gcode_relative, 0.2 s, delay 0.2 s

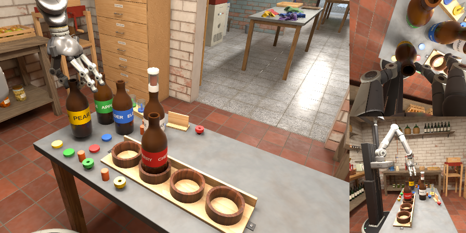R 423 121 235, 3 -5 -100, 45 -89 6, 26, tips 0 -26 175, 30 99 174, 0 24 177, -30 99 174. Camera -15 -685 612, 68 51 -52, 61 -79 3

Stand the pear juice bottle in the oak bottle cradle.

G91 G1 X-6.0 Y-46.3 Z14.0 A0.0 B0.0 C0.0 S11.1
